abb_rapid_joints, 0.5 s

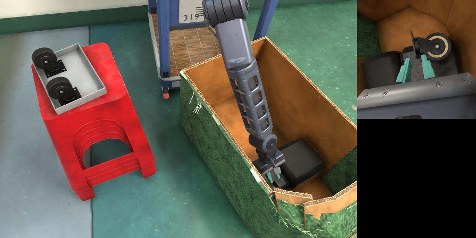R joints 6 106 26 55 47 -1 -81, 965 106 251, 39 32 -87, 33 -92 -19, 25. Camera 1332 -374 1389, -53 10 -84, 17 99 2
MoveAbsJ [5.8,105.8,26.1,55.4,46.9,-0.6,-81.3], vmax, fine, tool0;
g_MoveTo 24.9;

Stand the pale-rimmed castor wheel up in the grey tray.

MoveAbsJ [2.8,107.9,23.1,50.0,48.4,2.5,-78.9], vmax, fine, tool0;
